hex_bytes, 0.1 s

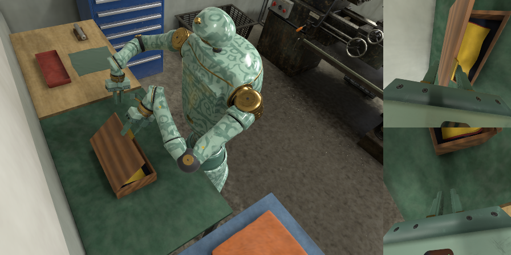R -281 936 924, -4 97 -24, -85 -16 -51, 18. L -183 859 662, -53 78 -33, 66 63 41, 40. Base. Camera 1077, 8 77 64, 99 -10 0

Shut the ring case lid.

800800800800800800D578038F8857800800800945800800800
